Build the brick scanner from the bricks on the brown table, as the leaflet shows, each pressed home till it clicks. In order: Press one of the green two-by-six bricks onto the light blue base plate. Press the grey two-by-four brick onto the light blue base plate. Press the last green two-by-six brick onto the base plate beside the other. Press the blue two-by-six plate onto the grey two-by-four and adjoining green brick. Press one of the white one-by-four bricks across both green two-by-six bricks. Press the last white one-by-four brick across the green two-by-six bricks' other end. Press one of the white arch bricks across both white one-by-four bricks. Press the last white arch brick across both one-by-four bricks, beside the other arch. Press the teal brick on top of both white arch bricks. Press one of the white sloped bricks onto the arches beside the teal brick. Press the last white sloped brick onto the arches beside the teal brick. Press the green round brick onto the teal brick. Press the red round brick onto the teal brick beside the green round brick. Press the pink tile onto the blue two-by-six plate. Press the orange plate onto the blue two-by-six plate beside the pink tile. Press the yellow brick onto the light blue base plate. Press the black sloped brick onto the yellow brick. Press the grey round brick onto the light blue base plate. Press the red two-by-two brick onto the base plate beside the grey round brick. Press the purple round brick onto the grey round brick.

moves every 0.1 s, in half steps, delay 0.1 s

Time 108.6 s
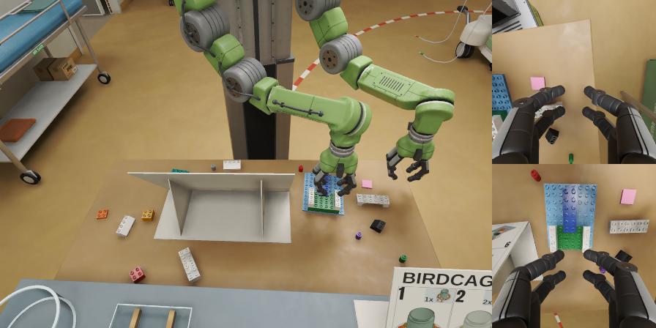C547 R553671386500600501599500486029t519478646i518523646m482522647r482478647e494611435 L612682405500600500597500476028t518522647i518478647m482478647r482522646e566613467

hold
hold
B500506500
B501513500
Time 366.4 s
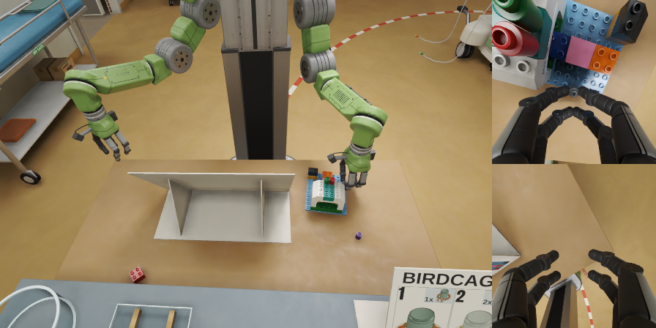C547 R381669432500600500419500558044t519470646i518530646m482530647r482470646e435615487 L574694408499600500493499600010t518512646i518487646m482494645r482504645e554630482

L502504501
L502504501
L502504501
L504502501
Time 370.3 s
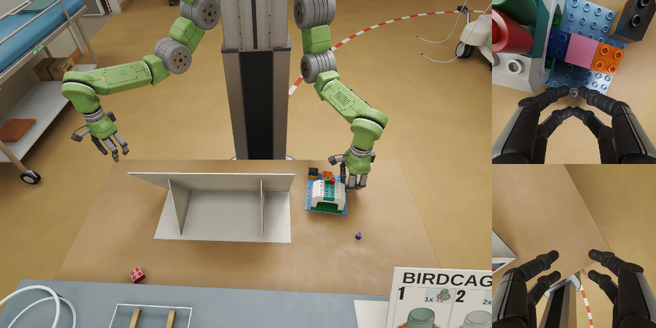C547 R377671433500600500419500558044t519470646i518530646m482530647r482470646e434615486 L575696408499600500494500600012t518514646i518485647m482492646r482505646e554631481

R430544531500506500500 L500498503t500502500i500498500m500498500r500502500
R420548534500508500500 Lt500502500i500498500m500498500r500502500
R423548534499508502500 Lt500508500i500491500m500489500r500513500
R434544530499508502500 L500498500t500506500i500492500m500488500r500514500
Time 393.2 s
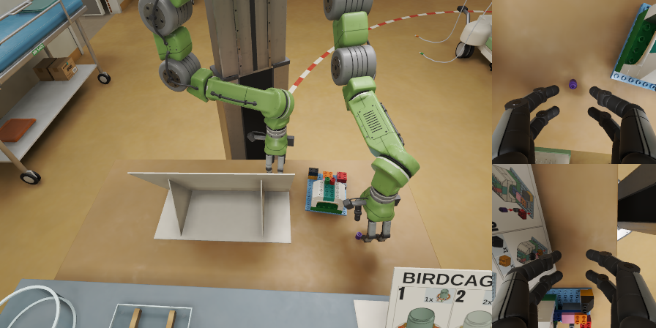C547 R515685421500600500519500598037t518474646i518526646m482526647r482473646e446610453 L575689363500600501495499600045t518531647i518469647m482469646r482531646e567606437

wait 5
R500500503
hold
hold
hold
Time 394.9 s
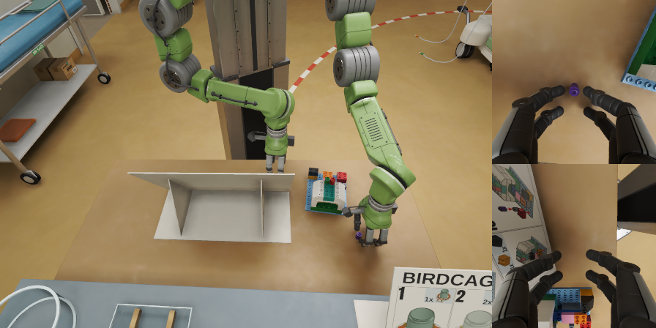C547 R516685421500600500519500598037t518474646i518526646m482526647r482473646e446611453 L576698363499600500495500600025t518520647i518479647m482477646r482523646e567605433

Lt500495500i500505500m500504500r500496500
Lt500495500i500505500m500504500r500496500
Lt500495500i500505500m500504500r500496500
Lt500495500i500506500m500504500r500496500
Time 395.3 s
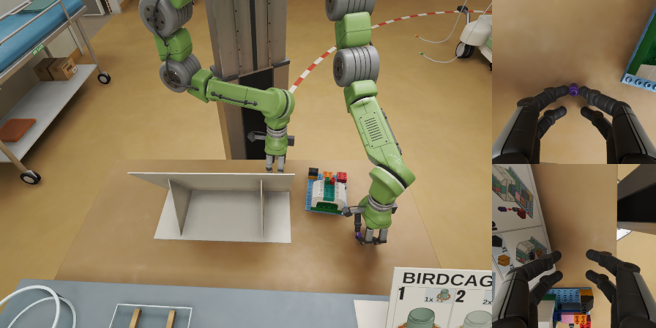C547 R516685421500600500519500598037t518474646i518526646m482526647r482473646e446611453 L576698363499600500495500600014t518514647i518484647m482482646r482518646e567605433

Lt500500499i500501499m500504500r500496500
Lt500501499i500500499m500504500r500496500
Lm500504500r500496500
Lm500504500r500496500
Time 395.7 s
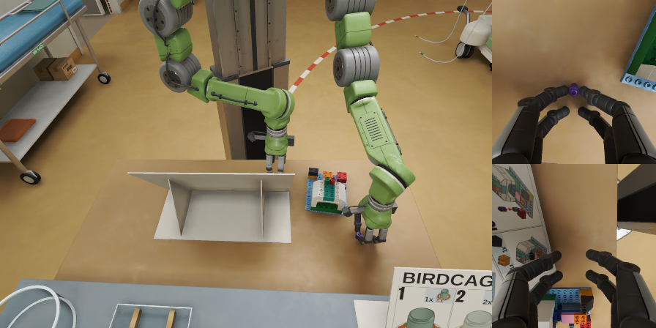C547 R516685421500600500519500598037t518474646i518526646m482526647r482473646e446611453 L576698363499600500495500600014t518515647i518484647m482486646r482514646e567605434

Lm500504500r500496500
Lm500504500r500496500
Lm500504500r500496500
Lm500504500r500495500
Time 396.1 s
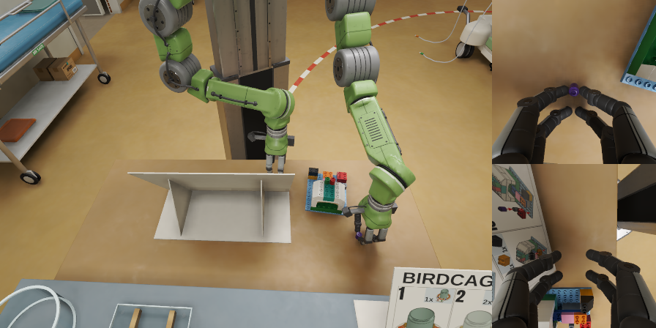C547 R516685421500600500519500598037t518474646i518526646m482526647r482473646e446611453 L576698363499600500495500600014t518515646i518484647m482491646r482509646e567605433

Lm500504500
Lt500497499i500505498m500503498r500497498
Lt500492497i500513495m500510494r500490494
Lt500487495i500519492m500517491r500483491
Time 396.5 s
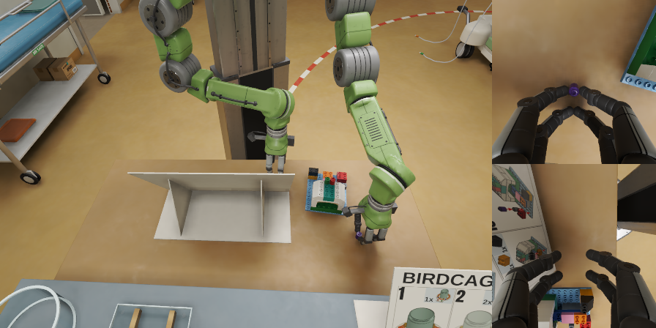C547 R516685421500600500519500598037t518474646i518526646m482526647r482473646e446611453 L576698363499600500495500600013t518514646i518485646m482493646r482506646e567605433

Lt500487494i500519492m500517491r500483491
Lt500487494r500483491
L500496503
L499480507
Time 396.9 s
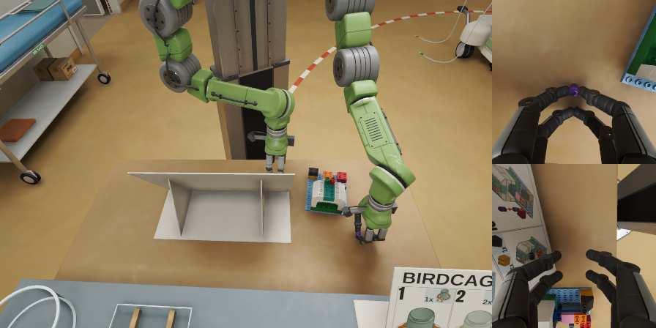C547 R516685421500600500519500598037t518474646i518526646m482526647r482473646e446611453 L576698363499600500495500600010t518513646i518487646m482494645r482505645e567605433

L499462517
L500454543
L499456573
L500464601501498498500
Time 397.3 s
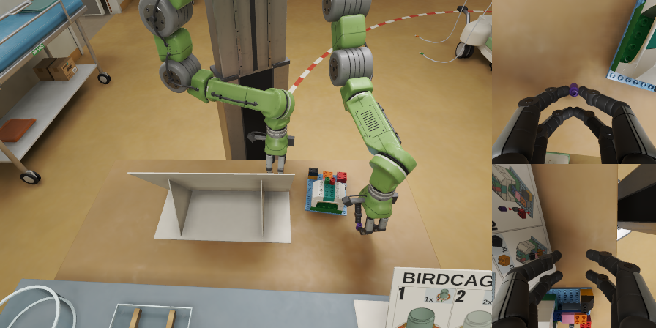C547 R516685421500600500519500598037t518474646i518526646m482526647r482473646e446611453 L576690369499600500495500600010t518513646i518487646m482494645r482505645e567609441

L500470620
L500476627
L498480623
L500494607
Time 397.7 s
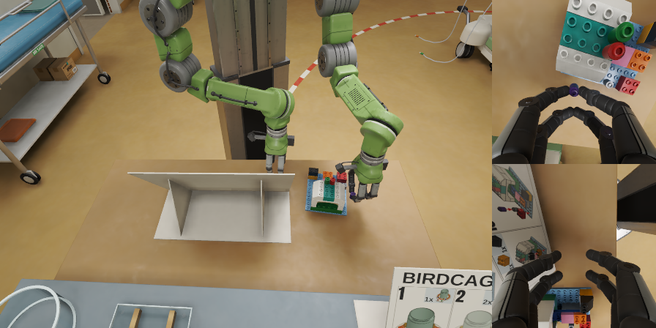C547 R516685421500600500519500598037t518474646i518526646m482526647r482473646e446611453 L575684392500600499494501600010t518513646i518487646m482494645r482505645e564617466

L499510586
L499524553
L500530523
L501522506
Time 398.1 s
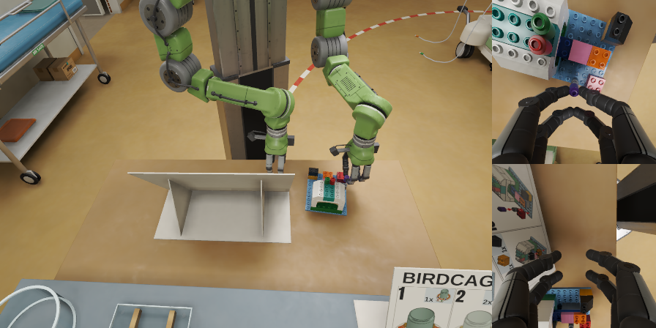C547 R516685421500600500519500598037t518474646i518526646m482526647r482473646e447611453 L575687407500600500494500600010t518513646i518487646m482494645r482505645e561618483

hold
hold
hold
hold
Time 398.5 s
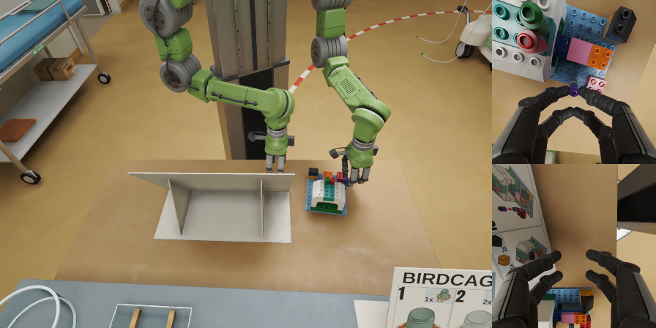C547 R516685421500600500519500598037t518474646i518526646m482526647r482473646e447611453 L575689407500600500494500600010t518513646i518487646m482494645r482505645e561618483

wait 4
L499500502
hold
hold
hold
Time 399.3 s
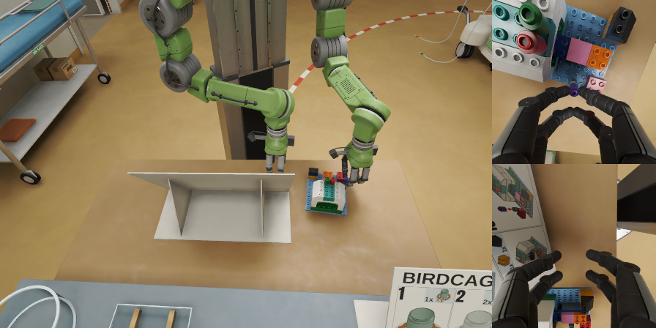C547 R516685421500600500519500598037t518474646i518526646m482526647r482473646e447611453 L575689408500600500494500600010t518513646i518487646m482494645r482505645e561618483

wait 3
L498500499499500502500
L496502499
L497504500
L499506502502500501500
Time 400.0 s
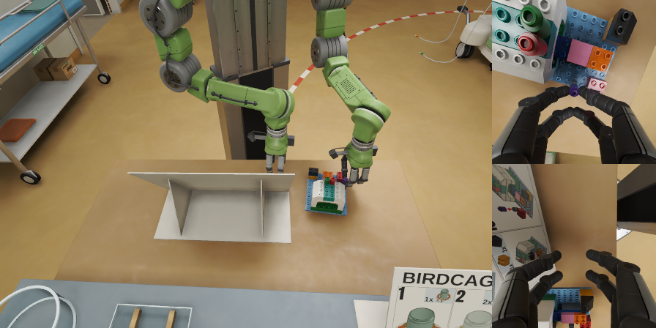C547 R516685421500600500519500598037t518474646i518526646m482526647r482473646e447611453 L575689407499600500494500600010t518513646i518487646m482494645r482505645e561618483

L502506501
L502504501
L503504500
hold
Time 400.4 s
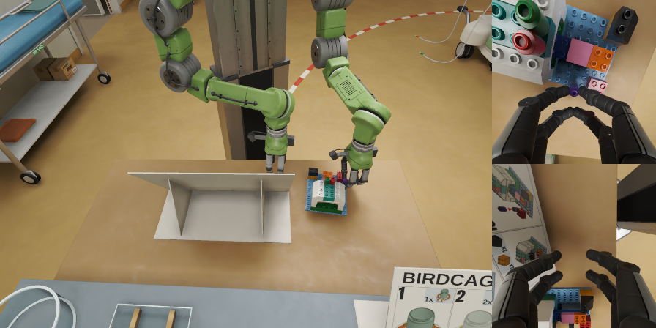C547 R516685421500600500519500598037t518474646i518526646m482526647r482473646e447611453 L575690407499600500494499600010t518513646i518487646m482494645r482505645e561618482

L502502501
L502500501
hold
L498500499
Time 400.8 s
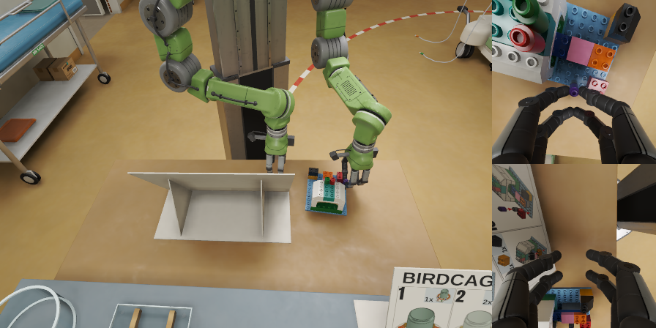C547 R516685421500600500519500598037t518474646i518526646m482526647r482473646e447611453 L575691407499600500494500600010t518513646i518487646m482494645r482505645e561618482

hold
L497498500
L498498503
L498500503
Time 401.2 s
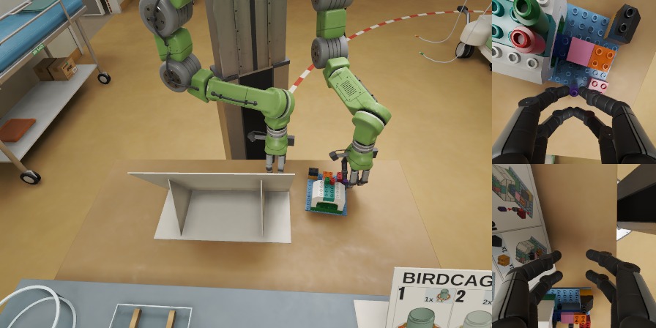C547 R516685421500600500519500598037t518474646i518526646m482526647r482473646e447611453 L575691407499600500494500600010t518513646i518487646m482494645r482505645e561618482

L499500504
L502500504
L503500502
L503500500
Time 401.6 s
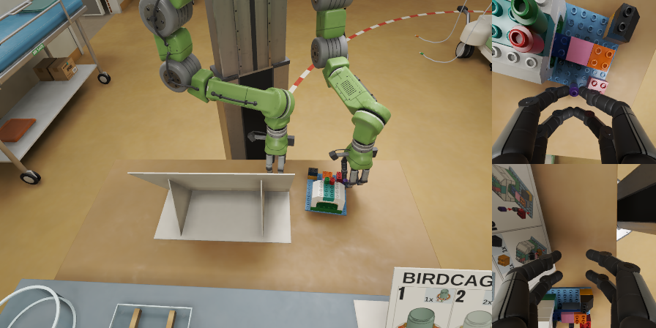C547 R516685421500600500519500598037t518474646i518526646m482526647r482473646e447611453 L575691408499600500494500600010t518513646i518487646m482494645r482505645e561618482

hold
L498502499
hold
L499504502
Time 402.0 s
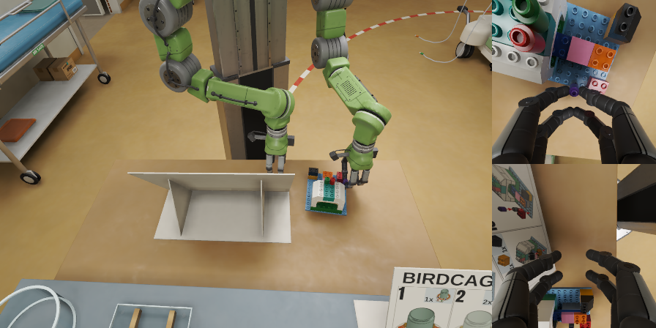C547 R516685421500600500519500598037t518474646i518526646m482526647r482473646e447611453 L575691407499600500494500600010t518513646i518487646m482494645r482505645e561618482

hold
hold
hold
L500504500
hold
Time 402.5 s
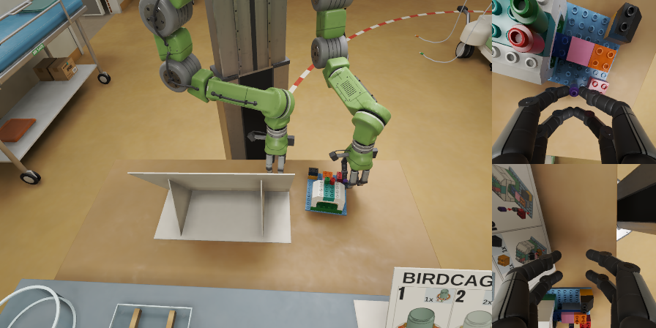C547 R516685421500600500519500598037t518474646i518526646m482526647r482473646e447611453 L575691407499600500494500600010t518513646i518487646m482494645r482505645e561618482

L499506502
hold
hold
hold
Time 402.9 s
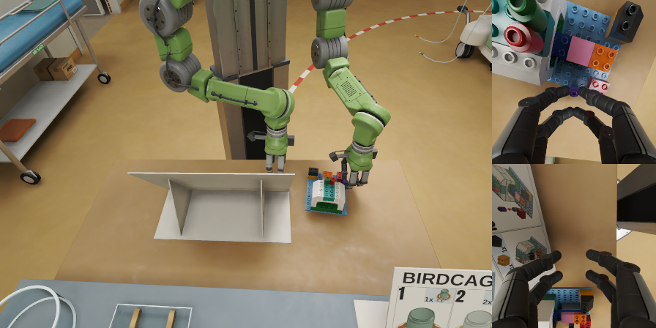C547 R516685421500600499519500598037t518474646i518526646m482526647r482473646e447611453 L575692407499600500494500600010t518513646i518487646m482494645r482505645e561618482

L499502502
L499500502
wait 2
L499498502t500493497i500509497m500509496r500491496
Lt500499500i500501500m500501500r500499500
L500498500t500501500i500499500m500499500r500501500
L500498500t500502500i500499500m500499500r500501500
Lt500502499i500498499m500498499r500502499
Lt500502500i500498500m500498500r500502500
Lt500508500i500492500m500487500r500513500
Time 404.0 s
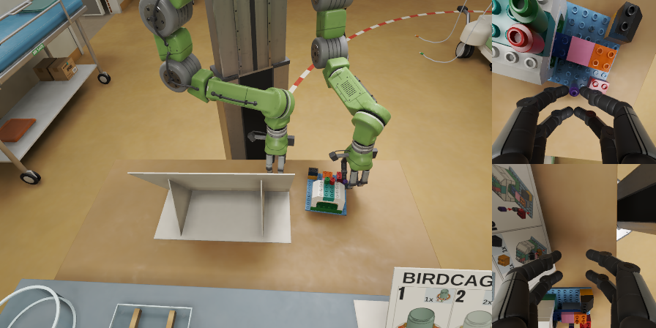C547 R516685421500600500519500598037t518474646i518526646m482526647r482473646e446611453 L575691407499600500494500600016t518516646i518484646m482492645r482508645e561618482

Lt500514501i500486501m500481501r500519501
Lt500518501i500482500m500478501r500523501
L500498500t500518500i500481500m500479501r500522501
L500494500t500518500i500481500m500480500r500520500
